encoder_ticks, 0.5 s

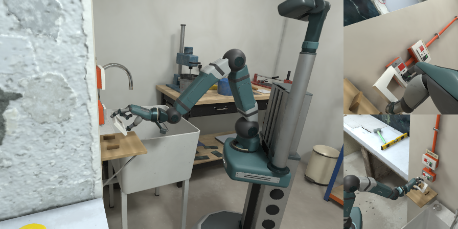R joints -22 15 126 -53 -8, 627 234 97, 80 22 -56, 48 31 82, 47, tips 15 4 125, 15 87 125, 7 44 63. Torso joints 492. Base. Camera 290 1027 437, 14 -93 -33, -98 -16 6
1803,2219,3476,1442,1956,47,15,4,125,15,87,125,7,44,63,492,0,0,2048

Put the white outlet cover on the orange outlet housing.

1806,2356,3420,1050,2037,32,15,25,123,16,65,123,7,45,63,492,0,0,2048
